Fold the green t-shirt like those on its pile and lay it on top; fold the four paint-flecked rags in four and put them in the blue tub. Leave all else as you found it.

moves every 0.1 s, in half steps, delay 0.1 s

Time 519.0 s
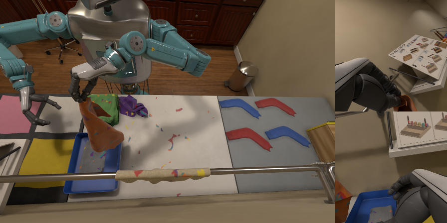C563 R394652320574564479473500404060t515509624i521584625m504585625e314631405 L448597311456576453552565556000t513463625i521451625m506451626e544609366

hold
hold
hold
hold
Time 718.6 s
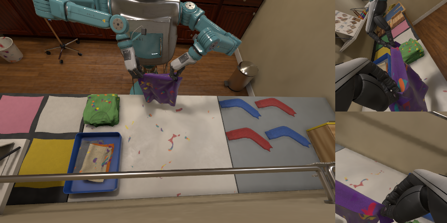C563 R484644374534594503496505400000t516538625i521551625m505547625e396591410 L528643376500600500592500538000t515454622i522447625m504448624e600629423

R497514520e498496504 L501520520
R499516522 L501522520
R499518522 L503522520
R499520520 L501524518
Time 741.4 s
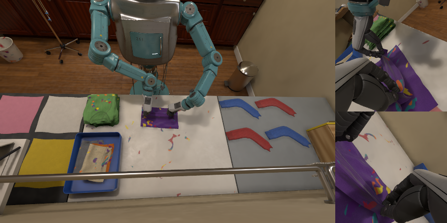C563 R489713356481598495499495400000t516538625i521551625m505547625e434634396 L532713358500600500600500509000t514454621i522447625m502449624e586658420

R497508518498500498500 L501508516500504498500
R499506518 L503508516500504498500
R497506520498500498500 L503508518500504500500
R497506522496500498500e490512502 L503506520
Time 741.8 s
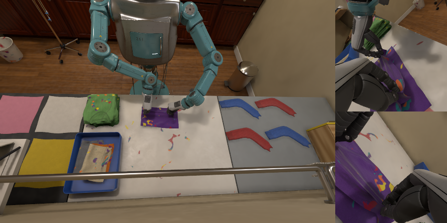C563 R489715360483598494499493400000t516538625i521551625m505547625e433635396 L532715361500600500600500506000t514454621i522447625m502449624e588659422

R497506522e488518502 L503504518500502500500
R497506516498500498500e490520502 L504506512500502500500
R498508506e490518502 L502510506500502500500
R498510498500500498500 L500512500
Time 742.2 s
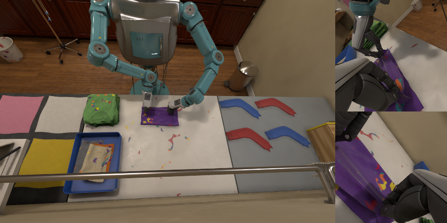C563 R489716364484598492499491400000t516538625i521551625m505547625e431638397 L532716364500600500600500505000t514454621i522447625m502449624e589659424

R498512496500500498500 L498512496
hold
R500502498
hold
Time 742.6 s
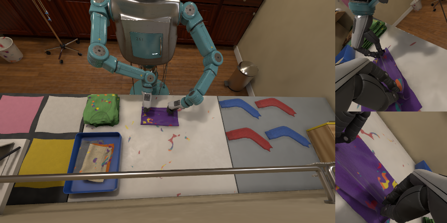C563 R489718363485599491499491400000t516538625i521551625m505547625e430640397 L532718364500600500600500504000t514454621i522447625m502449624e588660424

hold
R500498498510500502500 L498498500502500488500
R500496496520500503500 L496496498503500476500
R500494494528500505500 L494494498505500468500
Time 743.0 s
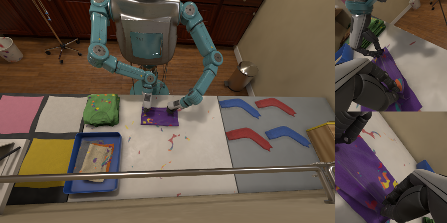C563 R489717363484599498499498400000t516538625i521551625m505547625e430639397 L532718364508600501600492504000t514454621i522447625m502449624e587659422

R500492494530500507500 L494496498505500466500
R502492496530500507500 L496496498505500468500
R500494496526500505500 L498496498503498472500e477478475
R498496498516500503500 L500496500503498482500
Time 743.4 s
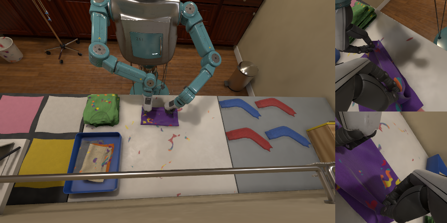C563 R489716363480596518499519402000t516539625i521551626m505547625e432638397 L532716364530595504595470504000t515454621i522447625m502448624e582655416

L500498500
hold
hold
R498504498 L502504500
R498508496 L502508500
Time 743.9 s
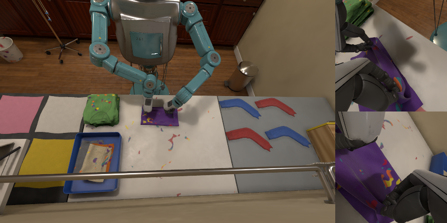C563 R489716363480596521499521402000t516539625i521551626m505547625e433638397 L531716363533594505594467504000t515454621i522447625m502448624e581654415

R498510496t504536482 L504512500
R496510498 L504510500
hold
L502504500
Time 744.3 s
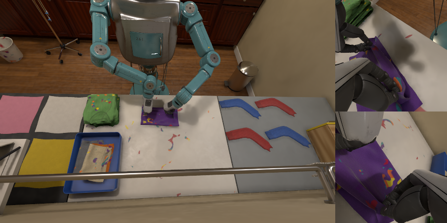C563 R489717363480596521499521402000t516539625i521552626m505547625e433639397 L532718363532594505594467504000t515454621i522447625m502448624e580655415

hold
hold
hold
Rt503531485i498480490m500491495 L506500500t504479489i497518491m502507496
R496500502t501513494i500496497m499504499 L508500500t502496497i498504497m501497499
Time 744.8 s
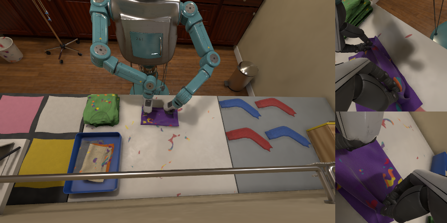C563 R489717363480596521499521402000t516539625i521552626m505547625e433639397 L532718363532594505594467504000t515454621i523447625m502448624e580655415

Rt499491499i500513499m499518500 L510500500t501516502i499488500m501486500
R494498502t498483500i499517501m499522500 L510500500t500524503i499483500m501486500
Rt498480501i499520500m500520500 Lt501526503i499483500m502483501
R498498504t499487500i500511500m500510500 L504498500t500514502i499490501m501490501
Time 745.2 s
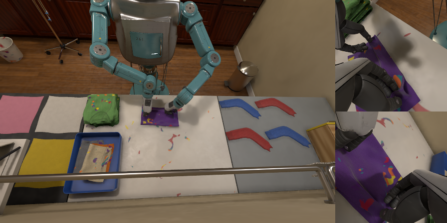C563 R489717363480596521499521402027t515526624i521568626m504568625e432639397 L533718363533594505594467504027t515474624i522431625m504433625e581655416

R498500504t500496500i500504499 L506498500t500504501i499497501m500495501
R498498504 L508498500t500499500
R494492506498496500500 L512492502500500504500
R490486508496494500500 L518484503500498508500m500501500
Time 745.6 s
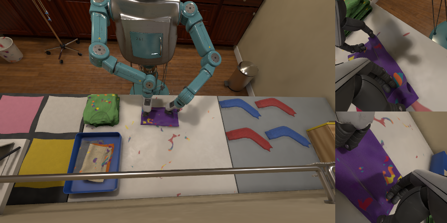C563 R488717364480596521499521402035t515522624i521572625m504572625e432639397 L535717363532594505594467504035t515478625i521428626m504428625e582654416

R486482508494494500500e480478495 L522480503498496510500
R488480506494492500500 L522482505498494510500
R490478502494486500500 L518478505498496510500
R492474496492480500500 L512474504498500512500
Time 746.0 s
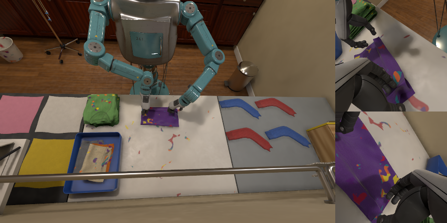C563 R485712365479597514506516402035t515522624i521572625m504572625e427634396 L539713364525597505597475508034t515478624i521428626m504429625e588653420

R492472492492476500500 L508472502496502512500
R494472492492476500500 L506474502496502510500
R496482496494486500500 L504482502496500506500
hold
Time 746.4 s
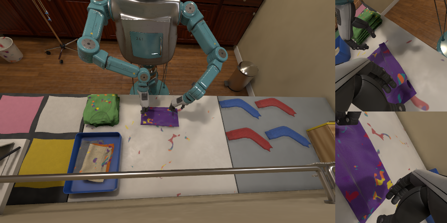C563 R484707363477597506521511403035t515522624i521572625m504572625e422631396 L540708365518598501598482507034t515478624i521428626m504429625e592652422

hold
hold
hold
R502496490498486498500t500497500i500503500m500503500 L490498504500500504500t500503500i500498500m500497500
R505492478496472498500t500492500i500508500m500508500 L480496505500502508500t500508500i500492500m500492500
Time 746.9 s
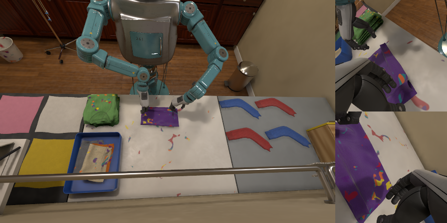C563 R484707363478597504524510404036t515522624i521572625m504572625e421630396 L540707365517599501598483508035t515478624i521428626m504428625e593652423

R505490474496466498500t500487500i500513500m500513500 L474496505500502508500t500513500i500487500m500487500
R509490474496464498500t500489500 L474496505498502508500t500511500m500489500
R511492474496464496500e486488500 L474496507498500508500
R513494474496464496500 L474496507498500508500
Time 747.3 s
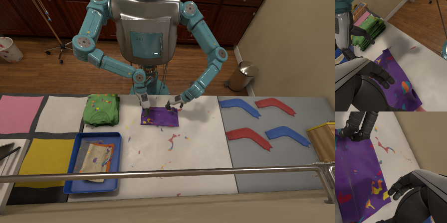C563 R486705357480598496548506413060t515509624i521585625m504585625e417628396 L534707366511599500599489507060t515490624i521416626m504416625e592654423

R515494476496464496500 L472498505500502506500
R515496476498462496500 L470498503498502506500t500501500
R517500477498462496500 L472500505498502506500
R521502479498462496500 L472500505498502506500
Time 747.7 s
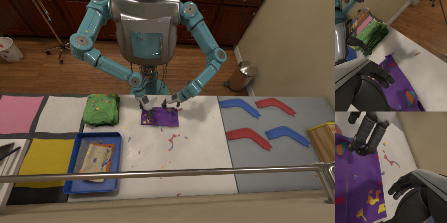C563 R489704351484598489570503429061t515509624i521585625m504585625e416628396 L528706367507600498600493506062t515492624i521415626m504415625e591655423

R527502479498462496500 L472502505498504506500e494502498
R529504477500462496500 L470502505496504506500e494502498
R531504479500462496500 L470502503496502506500e494504498
R535504481500462498500 L472504503498502506500
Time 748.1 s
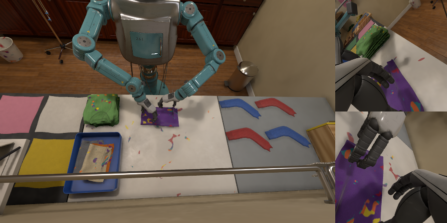C563 R495705347490598486585501447061t515509624i521585625m504585625e418628396 L522706368503600496600497504062t515492624i521415626m504415625e590656422

R537504485498462498500 L474504501498502504500
R538506489500462498500 L472504501498502504500
R538512493500462500500 L472508499
R540516495500464500500 L474512499500502502500
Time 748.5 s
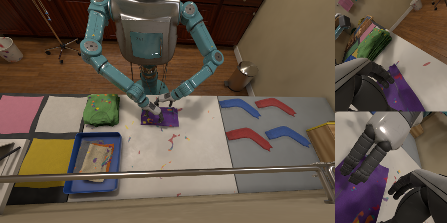C563 R504706344496599484597500475061t515509624i521585625m504585625e427636396 L516708368500600495600500502062t515492624i521415626m504415625e587658421

R544520495502464500500 L474514499
R542522497502466500500 L476512499
R526516501500478500500 L486508500
R508506500
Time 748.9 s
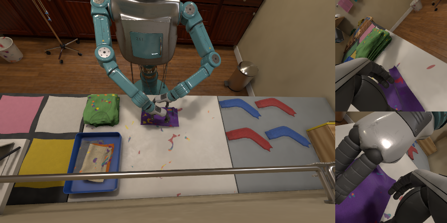C563 R512710344499599485600500497061t515509624i521585625m504585625e441644399 L511710368499600495600501502062t515492624i521415626m504415625e583659420

hold
L500500500
hold
hold
hold
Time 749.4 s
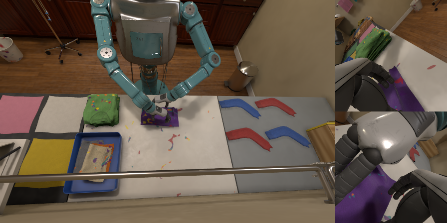C563 R512710344499599484600500497061t515509624i521585625m504585625e441644400 L511710368499600495600501502062t515492624i521415626m504415625e583659420

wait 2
R500510500 L500510500
R500520500 L500520500
R500524500 L500524500
R500522500 L500524500
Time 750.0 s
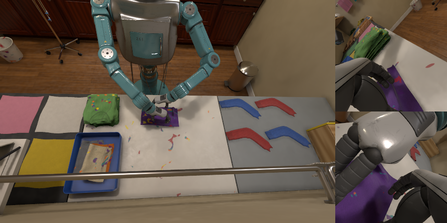C563 R511713344499599484600500497061t515509624i521585625m504585625e442646400 L511713368499600495600501502062t515492624i521415626m504415625e583661420

R500524500 L500524500
R500524500 L498524500
R500520500 L498520500
R500516500 L500514500
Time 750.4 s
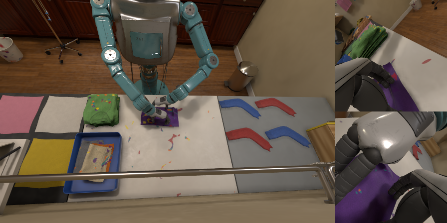C563 R511718344499599484600500497061t515509624i521585625m504585625e445648402 L511718368499600495600501502062t515492624i521415626m504415625e582662421

R500512500 L502512500
R500512500 L500512500
R500508500
hold
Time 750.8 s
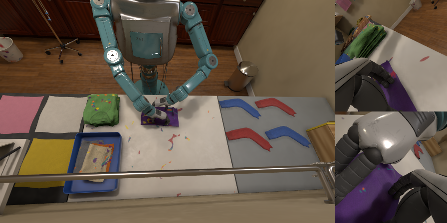C563 R512720344500599484600500497062t515508624i521585625m504585625e447650403 L511720368499600494600501502062t515492624i521416626m504415625e581664421

Li501499500
Rm500500501
Ri500501501 Li501498499
Rt500506500i500495500m500495500 Lt500495500i500504500m500505500
Li500505500
Rm500495500 L500504500m500505500
Rt500504500i500495500m500495500 Lt500495500i500505500m500505500
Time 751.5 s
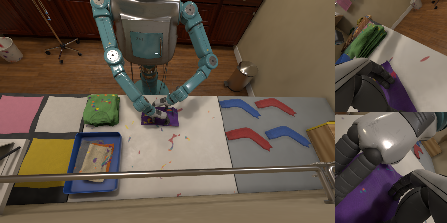C563 R512720344500599484600500497055t515512624i521582625m504581625e447650403 L511720368499600494600501502056t515489624i521418625m504419625e581664421

Rt501504500i500495500m500495500 Li500505500m500505500
Rt501504500i500495500m500495500 Lt500496500i500505500m500505500
Rt501504500i500495500m500495500 Lt500496500i500505500m500505500
Rt500504500m500495500 Lt500496500i500505500m500505500
